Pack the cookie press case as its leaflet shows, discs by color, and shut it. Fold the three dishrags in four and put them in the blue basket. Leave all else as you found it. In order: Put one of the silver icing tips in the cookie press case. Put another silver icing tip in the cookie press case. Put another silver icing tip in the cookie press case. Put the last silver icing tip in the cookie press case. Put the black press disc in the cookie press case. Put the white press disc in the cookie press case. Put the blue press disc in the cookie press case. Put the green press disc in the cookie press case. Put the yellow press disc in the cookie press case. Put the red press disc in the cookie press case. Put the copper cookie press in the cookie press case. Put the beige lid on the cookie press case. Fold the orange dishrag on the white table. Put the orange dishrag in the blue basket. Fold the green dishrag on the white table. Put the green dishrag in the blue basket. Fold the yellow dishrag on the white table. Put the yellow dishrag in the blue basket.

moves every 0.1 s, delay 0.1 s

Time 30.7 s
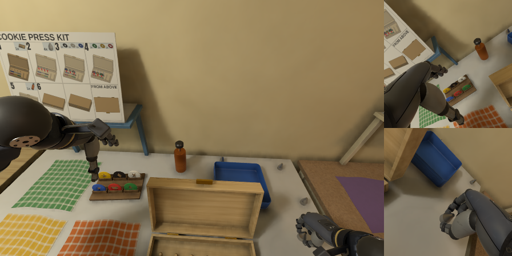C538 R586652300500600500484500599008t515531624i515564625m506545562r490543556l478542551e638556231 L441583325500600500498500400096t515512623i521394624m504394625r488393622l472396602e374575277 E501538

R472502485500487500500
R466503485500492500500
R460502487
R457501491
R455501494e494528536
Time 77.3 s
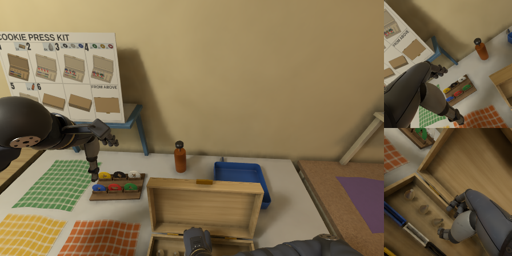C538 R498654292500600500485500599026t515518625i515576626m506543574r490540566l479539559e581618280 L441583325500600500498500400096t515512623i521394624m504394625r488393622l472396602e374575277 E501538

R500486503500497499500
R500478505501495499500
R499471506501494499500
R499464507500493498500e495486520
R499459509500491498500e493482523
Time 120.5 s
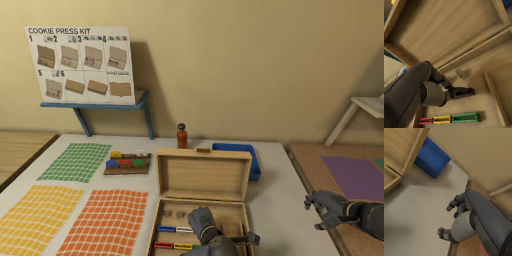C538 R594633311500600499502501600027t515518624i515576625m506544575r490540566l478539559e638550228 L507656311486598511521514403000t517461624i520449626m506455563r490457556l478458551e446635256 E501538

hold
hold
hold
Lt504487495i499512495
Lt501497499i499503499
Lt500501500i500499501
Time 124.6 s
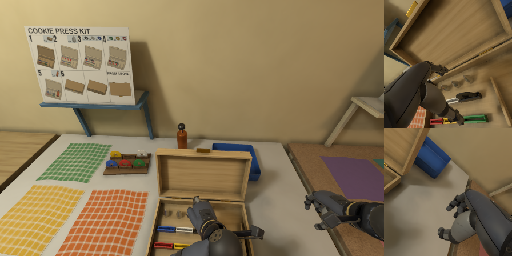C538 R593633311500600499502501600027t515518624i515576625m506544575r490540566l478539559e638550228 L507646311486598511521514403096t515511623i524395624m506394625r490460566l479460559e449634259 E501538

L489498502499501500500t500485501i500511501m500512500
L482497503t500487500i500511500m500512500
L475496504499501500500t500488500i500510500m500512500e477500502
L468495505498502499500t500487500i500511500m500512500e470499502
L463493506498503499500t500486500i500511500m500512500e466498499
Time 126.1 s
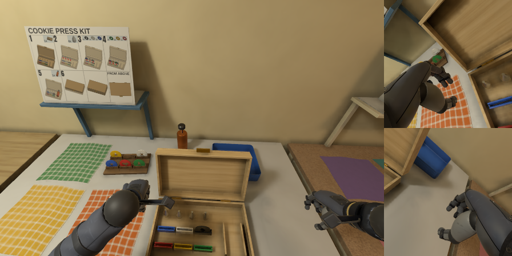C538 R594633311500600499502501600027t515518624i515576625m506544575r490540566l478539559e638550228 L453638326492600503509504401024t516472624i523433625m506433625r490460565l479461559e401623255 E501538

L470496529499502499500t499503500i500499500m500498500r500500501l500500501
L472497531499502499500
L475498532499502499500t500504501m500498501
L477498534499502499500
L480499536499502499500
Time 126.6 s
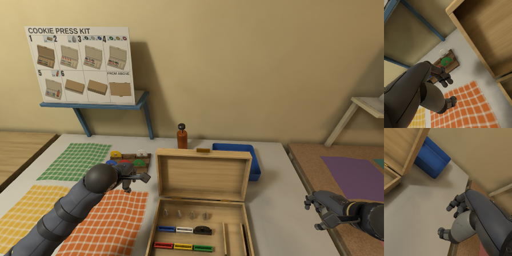C538 R594633311500600499502501600027t515518624i515576625m506544575r490540566l478539559e638550228 L438636344494600500505501400028t515475624i524432625m506431625r490460566l478461560e394617261 E501538

L484499538
L488500539500501500500
L492500540
L495500541
L498501541
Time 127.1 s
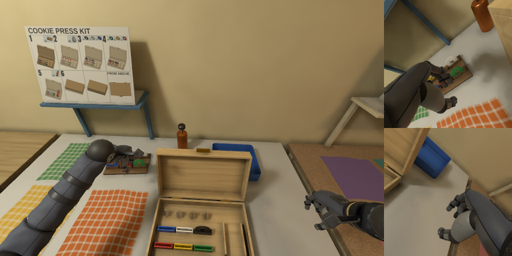C538 R594633310500600499502501600027t515518624i515576625m506544575r490540566l478539559e638550228 L432636365494600499503499400029t515475625i524432625m506431625r490460566l478461560e399613274 E501538

L500502541
L501502541
L502502541
L502502541
L501504540
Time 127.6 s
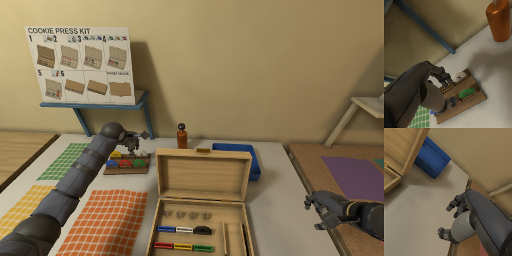C538 R594633310500600499502501600027t515518624i515576625m506544575r490540566l478539559e638550228 L432637388494600499503499400029t515475625i524432625m506431625r490460566l478461560e410607291 E501538

L501507539
L501514530
L501521518
L501522508
L500518502
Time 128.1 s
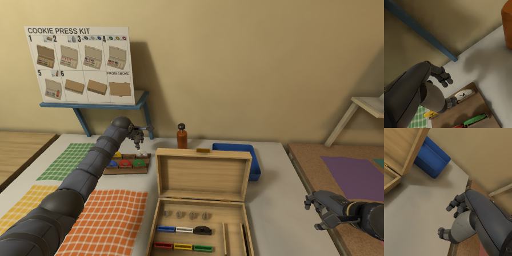C538 R593633310500600499502501600027t515518624i515576625m506544575r490540566l478539559e638550228 L432645402494600499504500400028t515475625i524432625m506431625r490460566l478461560e419601300 E501538

L500512499
hold
hold
hold
L500501500
L499503500
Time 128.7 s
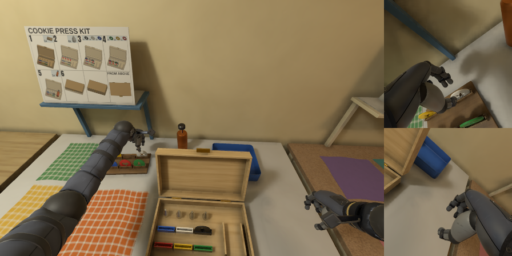C538 R593633311500600499502501600027t515518624i515576625m506544575r490540566l478539559e638550228 L432648402494600500504500400028t515475625i524432625m506431625r490460566l478461560e420602299 E501538

L499505500500499499500
L499507499
L499508499
L499509499
L500509500
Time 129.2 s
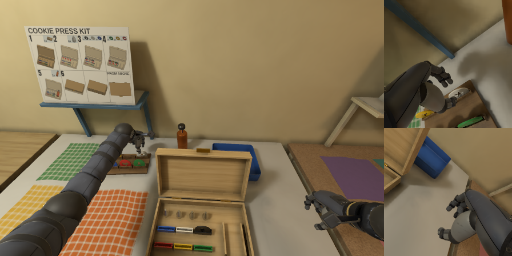C538 R594633310500600499502501600027t515518624i515576625m506544575r490540566l478539559e638550228 L432652402495600500504500400028t515475625i524432625m506431625r490460566l478461560e420603299 E501538

L500508500
L500505500
L500504499
hold
L500501500
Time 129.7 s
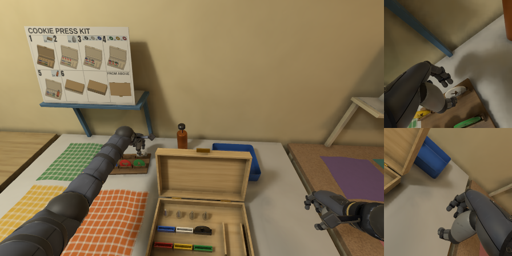C538 R594633310500600499502501600027t515518624i515576625m506544575r490540566l478539559e638550228 L432655402495600500504500400028t515475625i524432625m506431625r490460566l478461560e421604299 E501538

hold
hold
Lt500495500i500503500m500504500
Lt500494500i500504500m500505500
Lt500494500i500504500m500505500
Lt500495500i500504500m500505500
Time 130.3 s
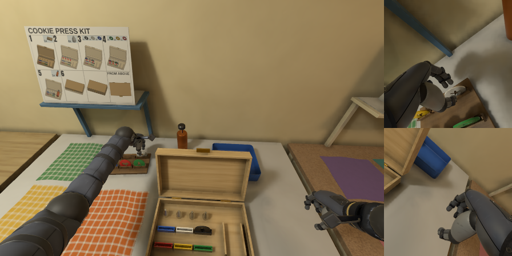C538 R594633311500600499502501600027t515518624i515576625m506544575r490540566l478539559e638550228 L432655402495600500504500400020t515470625i524435625m506435625r490460566l478461560e421604299 E501538

Lt500495500i500504500m500505500
Lt500495500i500504500m500505500
Lt500495500i500504500m500505500
Lt500495500i500504500m500505500
Lt500495500i500504500m500505500
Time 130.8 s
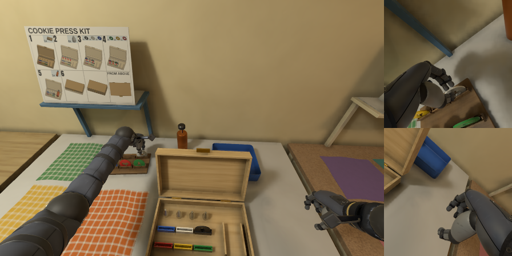C538 R594633311500600499502501600027t515518624i515576625m506544575r490540566l478539559e638550228 L432655402495600500504500400006t515463625i524441625m506443626r490460566l478461560e421604299 E501538

Lt500495500i500505500m500505500
Lt500500499i500505500m500505499
Li500505500m500500499
Lt500494498i500501499m500503498
Lt501485496i499502498m500504498r500500498l501500498
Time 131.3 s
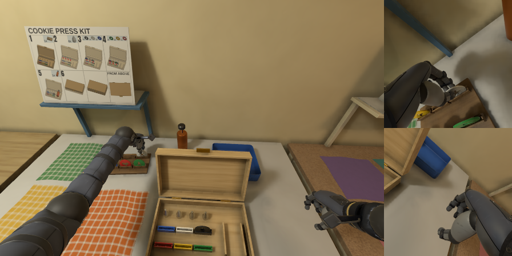C538 R594633311500600499502501600027t515518624i515576625m506544575r490540566l478539559e638550228 L432655402495600500504500400001t515463625i524447626m506446625r490460566l478461560e421604299 E501538

Lt502480494i498504498m500508497r500500497
Lt502480493i498507497m499509496l501500497
Lt501482493i498508497m499511495r500500497
Lr500500497l501500497
Lr500500497
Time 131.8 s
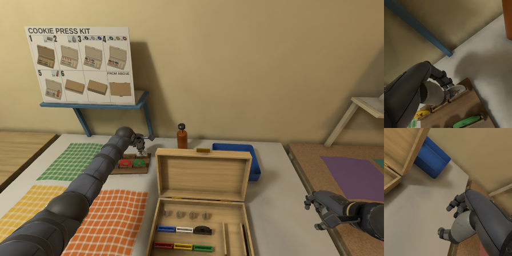C538 R594633310500600499502501600027t515518624i515576625m506544575r490540566l478539559e638550228 L432655402495600500504500400000t515459625i523446625m507446626r490460562l479461556e421604299 E501538

Lt502483493r500500497l500500498
Lr500500497l500500498
hold
Lr500499498l500499498
L500499500
L500497500
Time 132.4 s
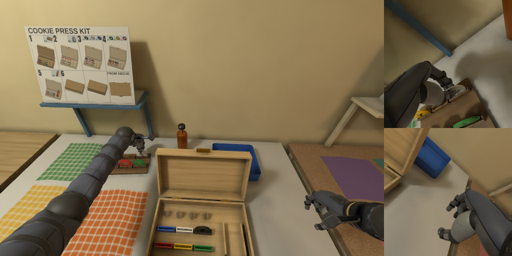C538 R594633310500600499502501600027t515518624i515576625m506544575r490540566l478539559e638550228 L432655402495600500504500400000t515459624i523446625m507446626r490459558l479460552e421604299 E501538

L500494500r499499499l500499499
L500491500
L500489500
L500486499r500498499l500499499
L499484498
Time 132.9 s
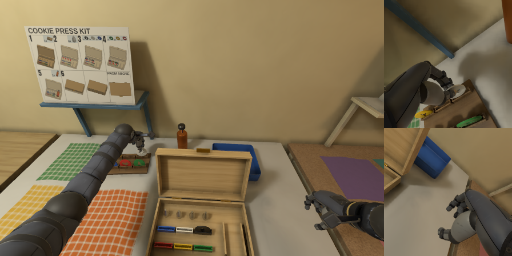C538 R594633310500600499502501600027t515518624i515576625m506544575r490540566l478539559e638550228 L432650402495600500504500400000t516459625i523446625m507447626r490458556l478459551e420603299 E501538

L499483497e492496500
L500483497
L500483496
L499484495
L500486495
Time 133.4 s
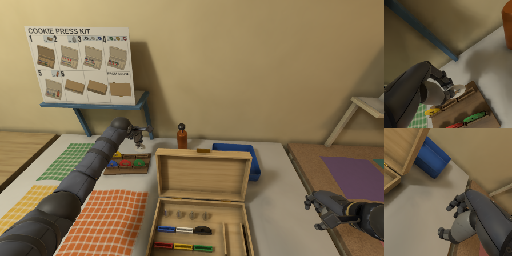C538 R594633310500600499502501600027t515518624i515576625m506544575r490540566l478539559e638550228 L432641400495600500504500400000t516459625i523446625m507447626r490457556l478458551e416602298 E501538

L500489495
L500492496
L500494498
L500496499
hold
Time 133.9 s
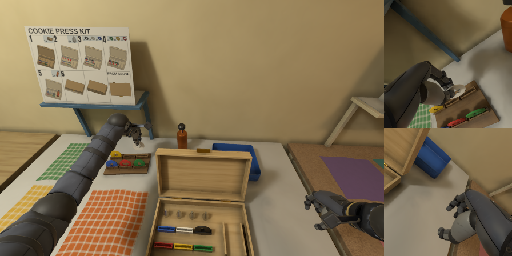C538 R594633310500600499502501600027t515518624i515576625m506544575r490540566l478539559e638550228 L432637398495600500504500400000t516459625i523446625m507447626r490457556l478458551e414602298 E501538

hold
hold
L500500494500501500500
L500500486
L499499478500501500500
L499498472501501500500
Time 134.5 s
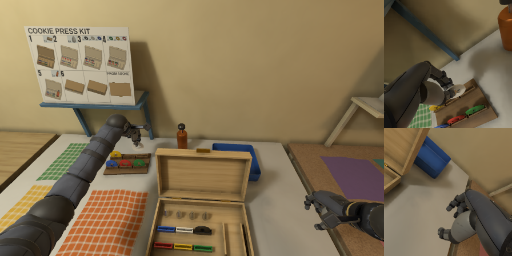C538 R593633310500600499502501600027t515518624i515576625m506544575r490540566l478539559e638550228 L432637394495600500503500400000t516459625i523446625m507447626r490457556l478458551e411605293 E501538

L500499465501502500500
L500499460
L500498458500502500500
L500498458501502500500
L500499458501502500500e477505469
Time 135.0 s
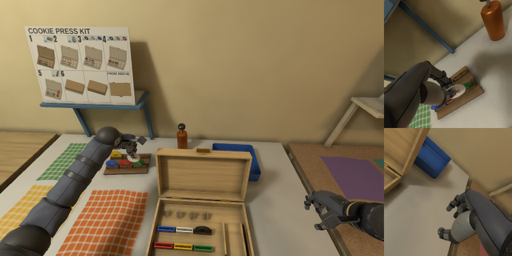C538 R594633310500600499502501600027t515518624i515576625m506544575r490540566l478539559e638550228 L432636374494600503500503400000t516459625i523446625m507447626r490457556l478458551e400612277 E501538

L500499458500502500500
L502499458500502499500
L505499458500502499500
L509500459501503500500
L513501460
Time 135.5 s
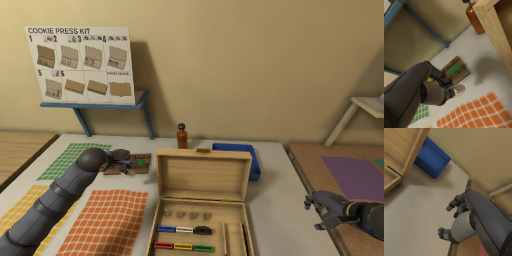C538 R594633311500600499502501600027t515518624i515576625m506544575r490540566l478539559e638550228 L434635350495600505496505400000t516459625i523446625m507447626r490457556l478458551e390614260 E501538

L516501462500502500500
L519501464500502500500
L523502466501502500500t500483493i499507497m498510494
L526503467501502500500
L528503469501503500500
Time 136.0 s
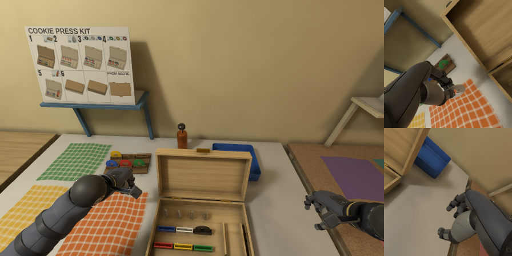C538 R594633311500600499502501600027t515518624i515576625m506544575r490540566l478539559e638550228 L443635332495600507493507401000t516459625i523446625m507447626r490457556l478458551e389616250 E501538

L530503471
L533503474500502500500m499509496
L535503478501502500500
L537503482501502500500
L539504486
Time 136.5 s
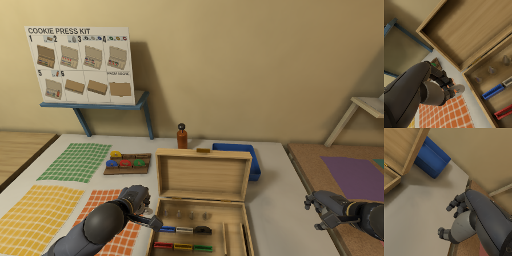C538 R594633311500600499502501600027t515518624i515576625m506544575r490540566l478539559e638550228 L460637317495599510489509401000t515459624i523446625m505447626r490457556l478458551e398623246 E501538

L541504491
L542504495500501500500e537514513
L541505496e536511513
L539506497500501500500e534509509
L530513498e522506501
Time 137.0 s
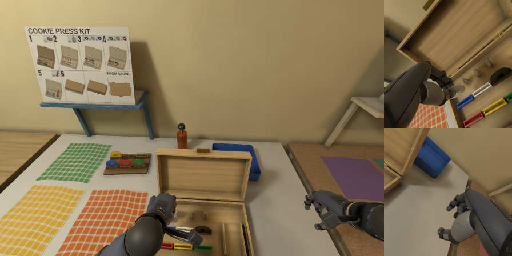C538 R593633310500600499502501600027t515518624i515576625m506544575r490540566l478539559e638550228 L485640312495599510487509401000t515459624i523446625m505447626r490457556l478458551e421633252 E501538

L518520499e509503495
L507520499e500502493
L501515499
L499509500
L500503500
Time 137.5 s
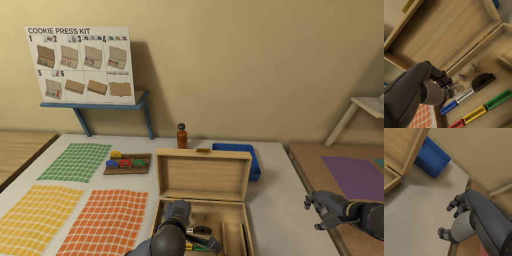C538 R594633310500600499502501600027t515518624i515576625m506544575r490540566l478539559e638550228 L492648311495599510486509401000t515459624i523446625m505447626r490457556l478458551e423634250 E501538

hold
hold
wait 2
L500501500
L500503501500501500500
L500504501
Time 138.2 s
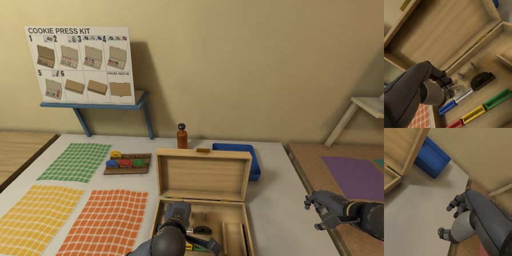C538 R594633311500600499502501600027t515518624i515576625m506544575r490540566l478539559e638550228 L492649311496599510486509401000t515459624i523446625m505447626r490457556l478458551e423634249 E501538

L499504500499501500500
L499505500499501500500
L500505500
L500505500
L500505500
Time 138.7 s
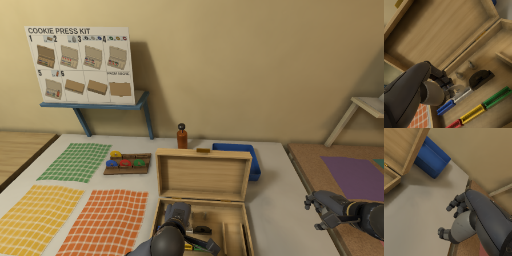C538 R594633310500600499502501600027t515518624i515576625m506544575r490540566l478539559e638550228 L492652312496599509485509402000t515459624i523446625m505447626r490457556l478458551e422634249 E501538

L500505500
L500505500t499483494
L500505500
L500505500
L500505500
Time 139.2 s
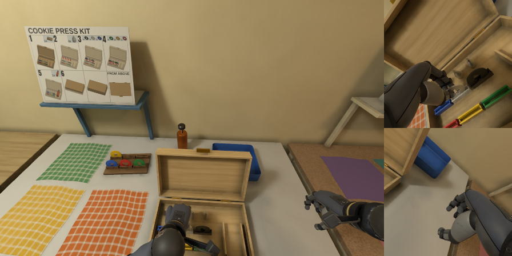C538 R594633311500600499502501600027t515518624i515576625m506544575r490540566l478539559e638550228 L492655312496599509485509402000t515459625i523446625m505447626r490457556l478458551e421634248 E501538

L500504500
L500504500
hold
L500502499
hold
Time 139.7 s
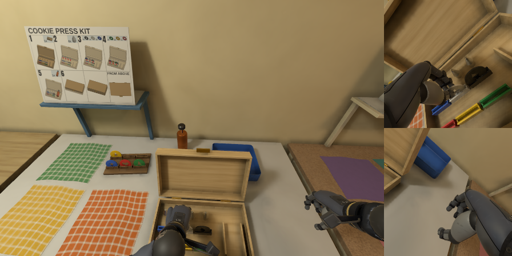C538 R594633311500600499502501600027t515518624i515576625m506544575r490540566l478539559e638550228 L492656312496599509485509402000t515459625i523446625m505447626r490457556l478458551e421634247 E501538

L500500500
hold
hold
hold
hold
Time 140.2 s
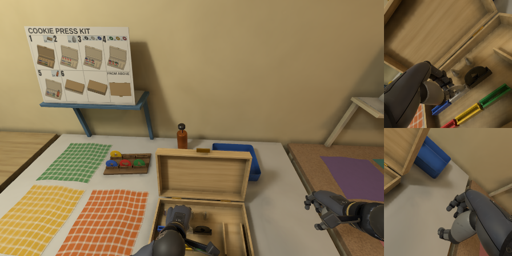C538 R593633311500600499502501600027t515518624i515576625m506544575r490540566l478539559e638550228 L492656312496599509485509402000t515459625i523446625m505447626r490457556l478458551e421634247 E501538

hold
Lt500484494m500508496
Lt500492497i500503499m500504498
Lt500501500i500499500m499500500
Lt500502500i500498500m500498500
Lt500502500i500497500m500497500
Lt500503500i500496500m500496500
L499500500t500509500i500492500m500492500r500502502l500501502
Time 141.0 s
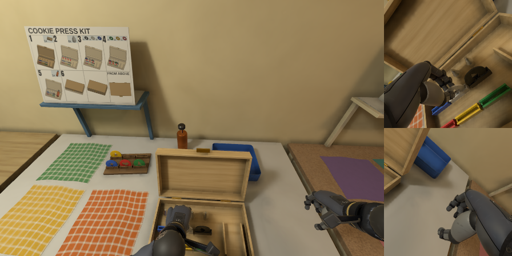C538 R593633311500600499502501600027t515518624i515576625m506544575r490540566l478539559e638550228 L492656312496599509485509402004t515462625i524442625m505444626r490457556l478458551e421634247 E501538

Lt500512499i500489500m500488499r500501504l500501503
Li500492500m501490499r500503504l501502506
Lt500505500r500501506l501501503
Lr500500504
Lr500500504l500500502
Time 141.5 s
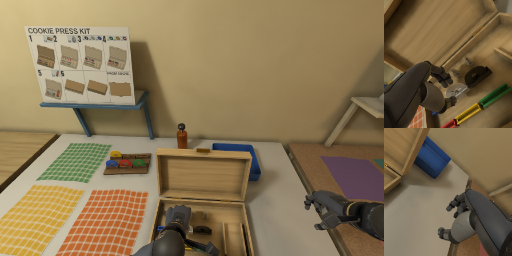C538 R594633311500600499502501600027t515518624i515576625m506544575r490540566l478539559e638550228 L492656312496599509485509402027t515474625i524432625m506432625r490460563l478460556e421634247 E501538

hold
Lr500500502
Ll500500502
Lr500500501
hold
Ll501501501
L500496500
L500490500
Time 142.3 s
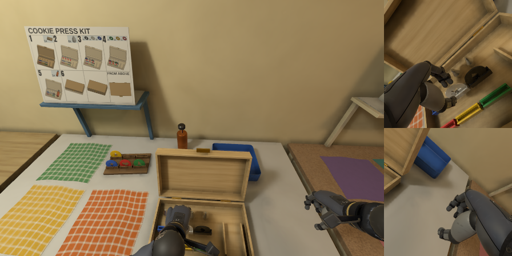C538 R594633311500600499502501600027t515518624i515576625m506544575r490540566l478539559e638550228 L491656312496599509485509402027t515474625i524432625m506432625r490460566l479461560e421634247 E501538

L500482500
L499475500
L491473502
L478475505499498500500
L467481507498496500500
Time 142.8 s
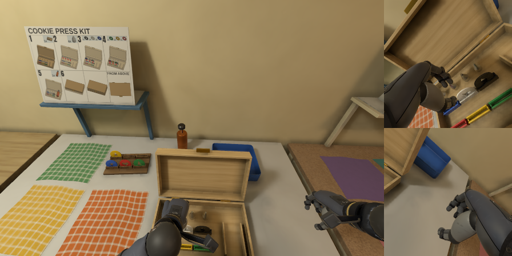C538 R593633311500600499502501600027t515518624i515576625m506544575r490540566l478539559e637550228 L487643313496600509486508401027t515474625i524432625m506432625r490460566l479461560e421633251 E501538

L461487508499495500500e475492501
L459492509499495500500e471490499
L460494511499496500500e472489498
L461494514498496500500e474488498
L462494517498495501500e477488501
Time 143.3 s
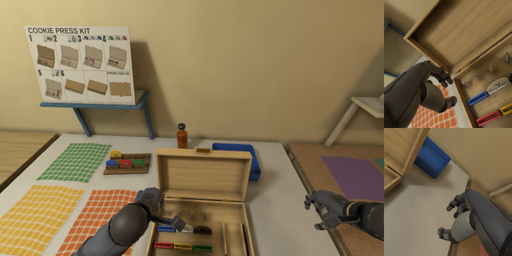C538 R594633311500600499502501600027t515518624i515576625m506544575r490540566l478539559e638550228 L465638318496600506494506400027t515474625i524432625m506432625r490460566l479461560e406628250 E501538

L463496521499496501500
L465497524499497500500
L466497526499498500500
L468497528499498500500
L470498530499498500500
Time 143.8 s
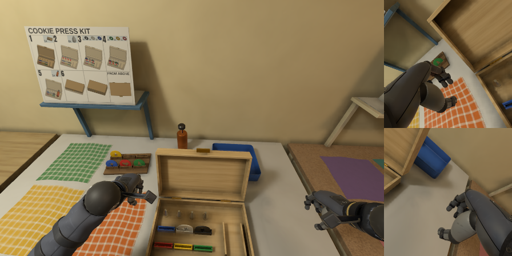C538 R594633311500600499502501600027t515518624i515576625m506544575r490540566l478539559e638550228 L446636332495600503500503400027t515474625i524432625m506432625r490460566l479461560e396621253 E501538

L471499531498498500500
L471499531498498500500
L471499531499498500500
L471500531
L471500531500499500500
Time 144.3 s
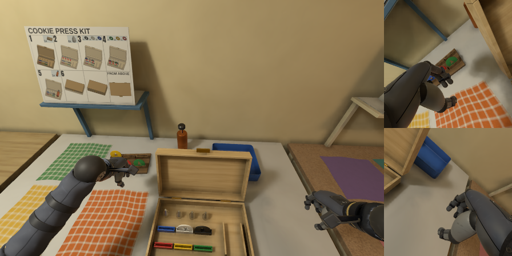C538 R594633310500600499502501600027t515518624i515576625m506544575r490540566l478539559e638550228 L430636349495600499503500400027t515474625i524432625m506432625r490460566l479461560e393616260 E501538

L471500532
L472501532
L472502531
L472502531
L473501532
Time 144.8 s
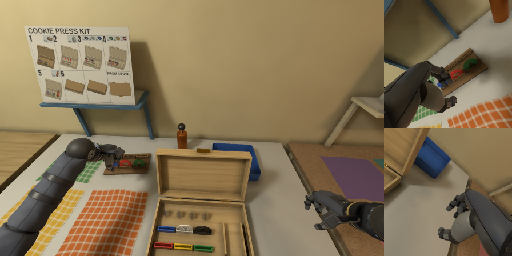C538 R594633310500600499502501600027t515518624i515576625m506544575r490540566l478539559e638550228 L414637366495600499503499400027t515474625i524432625m506432625r490460566l479461560e392611269 E501538

L473501532
L473504531
L473507530
L479513524
L488520515
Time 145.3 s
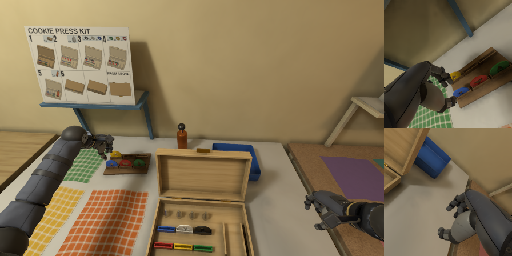C538 R594633310500600499502501600027t515518624i515576625m506544575r490540566l478539559e638550228 L400640383495600499503499400027t515474625i524432625m506432625r490460566l479461560e395606281 E501538

L495522507
L499519502
L500512500
L500505500
hold
